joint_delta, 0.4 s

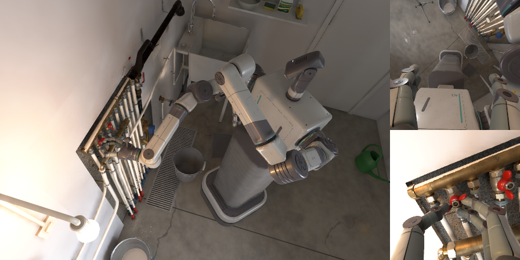R joints 102 1 -130 40 -146 76 33, 841 -255 1237, 71 -71 0, -67 -68 -30, 18, tips 0 -20 144, 12 20 146, -12 11 144. L joints 118 7 -71 79 -66 115 -8, 335 -62 1436, 0 0 -100, 0 -100 0, 126, tips 0 75 145, 12 -74 147, -12 -74 147. Torso joints 371. Camera 833 389 2225, -34 -44 -83, -87 49 9

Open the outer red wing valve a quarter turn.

R516497460516536496189486t500508498i500492498m500500501
